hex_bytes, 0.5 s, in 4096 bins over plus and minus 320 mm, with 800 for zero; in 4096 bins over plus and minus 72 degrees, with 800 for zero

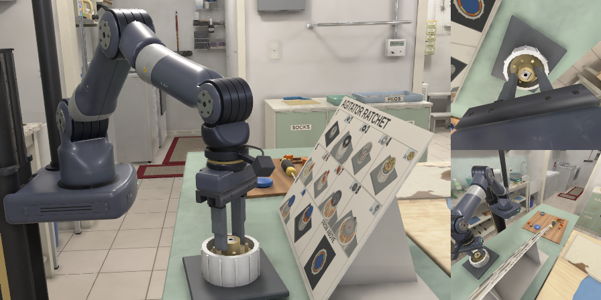R -2 312 694, 1 100 0, -56 1 -83, 41. Base. Camera 1269, -1 23 97, 100 3 0

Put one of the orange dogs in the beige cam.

6C86267147FE807744A1F800800800
